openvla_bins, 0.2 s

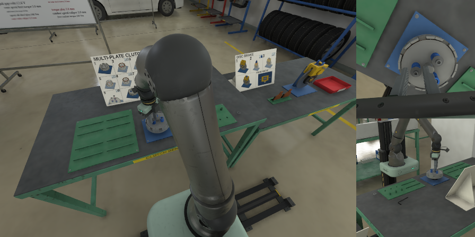R -130 1 706, 0 66 75, 55 -63 55, 27. Base. Camera 626, 0 -66 -75

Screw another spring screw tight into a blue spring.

128 128 128 128 73 65 62 128 128 128
